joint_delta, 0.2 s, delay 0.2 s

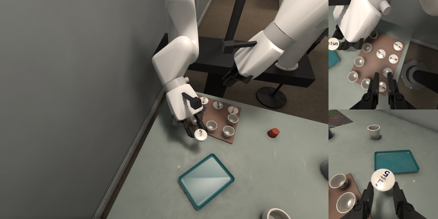R joints 12 28 7 106 108 21 -127, 692 -94 91, 59 59 -54, 71 -71 0, 36. L joints 26 7 5 112 28 43 -62, 529 -15 190, 13 -46 -88, -97 -25 -1, 15. Camera 944 -96 560, -52 -22 -82, -29 95 -7

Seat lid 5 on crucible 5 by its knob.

R547645492295420425619494
